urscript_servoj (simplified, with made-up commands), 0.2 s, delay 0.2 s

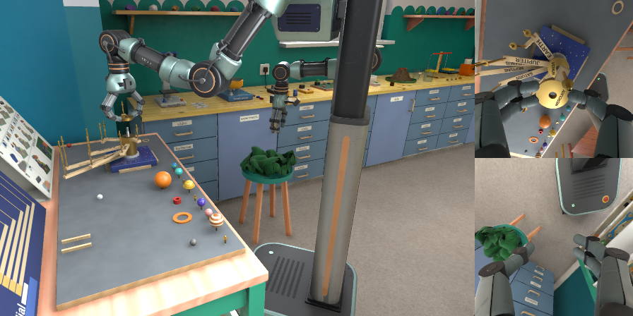R joints -46 4 130 0 -84 -80, 175 -255 46, 0 -3 -100, 13 99 -3, 60, tips 0 -39 146, 12 38 146, -12 38 146. L joints 30 1 81 1 -111 67, 561 244 172, -1 0 -100, -39 -92 0, 38, tips 0 28 130, 12 -27 131, -12 -28 131. Torso joints 798. Base. Camera -139 1081 477, 33 -86 -39, -93 -36 1
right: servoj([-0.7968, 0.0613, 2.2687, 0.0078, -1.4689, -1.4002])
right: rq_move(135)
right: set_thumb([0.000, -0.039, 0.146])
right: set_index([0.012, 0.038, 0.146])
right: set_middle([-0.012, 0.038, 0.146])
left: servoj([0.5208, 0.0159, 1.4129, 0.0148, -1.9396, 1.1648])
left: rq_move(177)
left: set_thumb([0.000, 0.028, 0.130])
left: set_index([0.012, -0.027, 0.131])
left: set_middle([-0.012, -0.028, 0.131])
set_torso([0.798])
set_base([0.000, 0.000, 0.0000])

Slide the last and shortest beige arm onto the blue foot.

right: servoj([-0.7975, 0.0632, 2.2689, 0.0098, -1.4681, -1.3992])
right: rq_move(134)
left: servoj([0.5450, -0.0289, 1.3239, -0.0291, -1.8685, 1.2156])
left: rq_move(207)
left: set_thumb([0.000, 0.010, 0.121])
left: set_index([0.012, -0.015, 0.126])
left: set_middle([-0.012, -0.015, 0.126])
